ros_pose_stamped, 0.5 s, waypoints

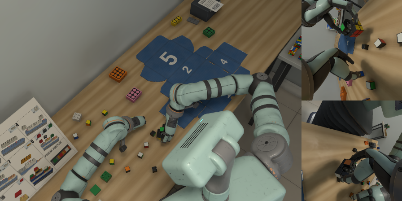R 413 -69 80, 35 13 -93, -75 63 -20, 50, tips 12 7 104, 20 70 105, 6 70 105. L 511 12 61, 44 -6 -89, 6 100 -4, 18, tips 13 -18 104, 13 -60 106, 5 -37 62. Base. Camera -49 247 1185, 47 -26 -84, -49 -87 -1
right_pose: {position: {x: 0.4128, y: -0.0686, z: 0.0804}, orientation: {x: -0.431, y: 0.882, z: -0.019, w: 0.189}}
right_gripper: {position: 0.0500}
right_thumb: {thumb_x: 0.0121, thumb_y: 0.0071, thumb_z: 0.1042}
right_index: {index_x: 0.0196, index_y: 0.0696, index_z: 0.1054}
right_middle: {middle_x: 0.0057, middle_y: 0.0699, middle_z: 0.1050}
left_pose: {position: {x: 0.5106, y: 0.0117, z: 0.0612}, orientation: {x: 0.024, y: 0.973, z: -0.025, w: 0.228}}
left_gripper: {position: 0.0178}
left_thumb: {thumb_x: 0.0131, thumb_y: -0.0182, thumb_z: 0.1045}
left_index: {index_x: 0.0130, index_y: -0.0605, index_z: 0.1055}
left_middle: {middle_x: 0.0053, middle_y: -0.0366, middle_z: 0.0624}
base: {forward: 0.0000, left: 0.0000, turn_left: 0.000}

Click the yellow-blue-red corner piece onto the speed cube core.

right_pose: {position: {x: 0.4037, y: -0.0890, z: 0.0815}, orientation: {x: -0.179, y: 0.968, z: -0.031, w: 0.175}}
right_gripper: {position: 0.0346}
right_thumb: {thumb_x: 0.0171, thumb_y: 0.0501, thumb_z: 0.0912}
right_index: {index_x: 0.0184, index_y: 0.0490, index_z: 0.1019}
right_middle: {middle_x: 0.0048, middle_y: 0.0503, middle_z: 0.0994}
left_pose: {position: {x: 0.5109, y: 0.0123, z: 0.0607}, orientation: {x: 0.024, y: 0.973, z: -0.025, w: 0.228}}
left_gripper: {position: 0.0181}
left_thumb: {thumb_x: 0.0132, thumb_y: -0.0181, thumb_z: 0.1045}
left_index: {index_x: 0.0130, index_y: -0.0597, index_z: 0.1055}
left_middle: {middle_x: 0.0052, middle_y: -0.0366, middle_z: 0.0626}
base: {forward: 0.0000, left: -0.0001, turn_left: 0.000}
